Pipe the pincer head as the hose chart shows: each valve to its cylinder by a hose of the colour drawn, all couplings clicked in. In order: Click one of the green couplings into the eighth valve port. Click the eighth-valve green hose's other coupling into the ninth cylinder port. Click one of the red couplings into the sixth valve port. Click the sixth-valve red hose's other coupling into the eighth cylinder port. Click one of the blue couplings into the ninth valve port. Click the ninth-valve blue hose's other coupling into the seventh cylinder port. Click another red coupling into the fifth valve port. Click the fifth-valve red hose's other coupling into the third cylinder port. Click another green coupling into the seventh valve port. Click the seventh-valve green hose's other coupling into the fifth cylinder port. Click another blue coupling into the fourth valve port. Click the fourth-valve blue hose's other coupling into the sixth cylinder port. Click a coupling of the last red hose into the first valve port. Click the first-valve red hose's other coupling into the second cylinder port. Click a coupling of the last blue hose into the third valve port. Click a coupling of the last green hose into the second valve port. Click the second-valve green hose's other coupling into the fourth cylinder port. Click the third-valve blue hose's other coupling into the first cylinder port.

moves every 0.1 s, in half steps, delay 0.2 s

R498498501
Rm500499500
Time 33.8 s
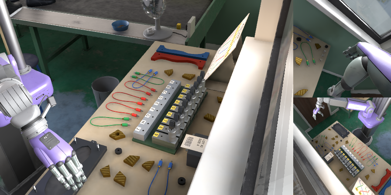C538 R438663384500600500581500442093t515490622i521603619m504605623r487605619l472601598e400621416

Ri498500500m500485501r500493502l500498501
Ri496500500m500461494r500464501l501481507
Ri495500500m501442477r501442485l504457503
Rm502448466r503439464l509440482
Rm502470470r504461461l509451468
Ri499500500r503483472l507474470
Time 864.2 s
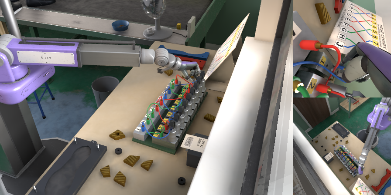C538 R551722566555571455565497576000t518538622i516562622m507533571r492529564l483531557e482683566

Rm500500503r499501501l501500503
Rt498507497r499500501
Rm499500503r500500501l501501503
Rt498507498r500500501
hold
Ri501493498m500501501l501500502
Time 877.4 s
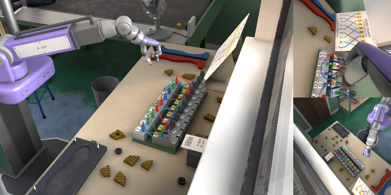C538 R498691567521593469583500556009t515528622i515567623m507536587r491532579l482532570e441647564

done
